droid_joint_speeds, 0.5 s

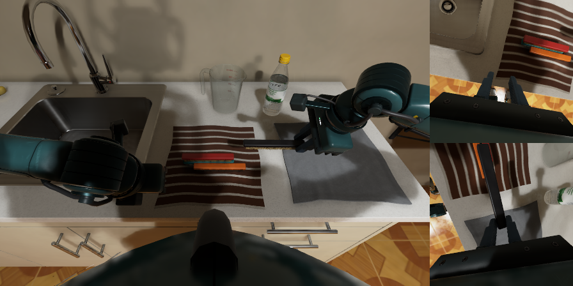R joints 63 61 -63 126 -112 81 -30, 436 -207 1045, 34 17 -92, 94 -2 35, 21. L joints 83 47 -98 144 -128 90 98, 341 144 1013, 42 0 -91, -1 -100 0, 34. Torso joints 481. Base. Head 0 48. Camera 108 0 1407, 67 0 -74, 0 -100 0

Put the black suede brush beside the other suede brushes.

[0.11, -0.10, -0.05, -0.03, 0.03, 0.05, 0.03, 0.86, 0.00, 0.00, 0.00, 0.00, 0.00, 0.00, 0.00, 0.69, 0.000, 0.000, 0.000, 0.000, 0.00, 0.00]
